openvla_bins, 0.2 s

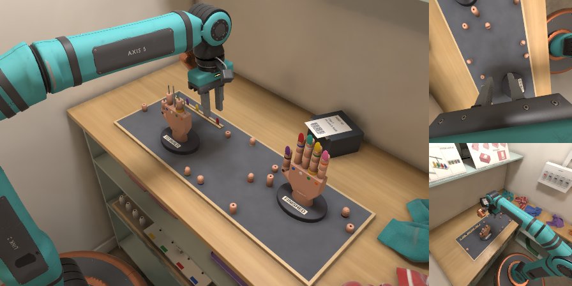R -4 -90 970, 5 79 62, -76 43 -48, 31. Camera 1604, 0 -75 -66

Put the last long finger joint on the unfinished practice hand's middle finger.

161 162 125 122 134 128 71
